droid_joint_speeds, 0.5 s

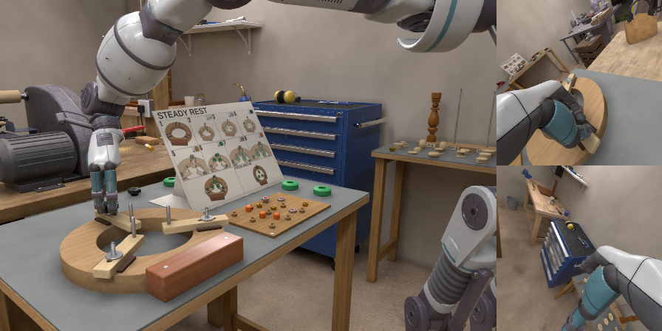R joints 113 22 -60 113 67 -115 78, 599 55 573, 0 0 -100, 100 0 0, 119, tips 21 -14 152, 30 130 154, 6 130 155. L joints 92 114 -118 72 -86 86 -24, -39 944 78, 0 0 -100, 94 34 0, 15, tips 35 -40 152, 33 -71 153, 9 -80 154. Torso joints 517. Base. Camera -887 663 373, 97 -5 -24, -5 -100 0

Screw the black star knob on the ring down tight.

[0.00, 0.00, 0.00, 0.00, 0.00, 0.00, 0.00, 0.00, 0.000, 0.000, 0.000, 0.000, 0.000, 0.000, 0.000, 0.000, 0.000, -0.19, 0.18, 0.09, 0.47, -0.62, -0.41, -0.53, 1.00, 0.000, -0.007, -0.002, 0.000, 0.005, -0.002, 0.000, 0.006, -0.001, -0.001, 0.000, 0.000, 0.000]
